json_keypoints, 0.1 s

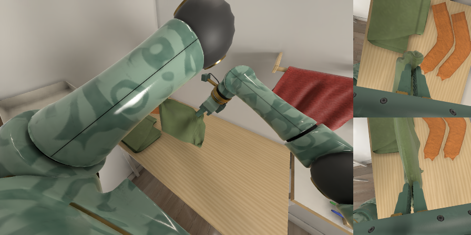R 497 188 1099, 2 49 -87, 100 -1 1, 7. L 506 389 1098, 1 29 -96, 100 -4 0, 6. Base. Head 34 43. Camera 115 49 1439, 60 41 -68, 57 -83 0
{"right": {"points": [494.9, 129.5, 1203.4, 483.6, 188.5, 1098.8, 510.2, 188.2, 1099.1]}, "left": {"points": [504.6, 354.4, 1212.5, 519.1, 388.9, 1097.7, 492.7, 390.0, 1097.8]}, "base": [0.0, 0.0, 0.000], "head": [0.601, 0.751]}

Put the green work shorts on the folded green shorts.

{"right": {"points": [495.0, 127.5, 1204.1, 484.1, 186.5, 1099.4, 510.0, 186.1, 1099.7]}, "left": {"points": [504.5, 352.8, 1213.4, 518.1, 388.0, 1098.8, 493.4, 389.1, 1098.9]}, "base": [0.0, 9.8, 0.000], "head": [0.599, 0.751]}
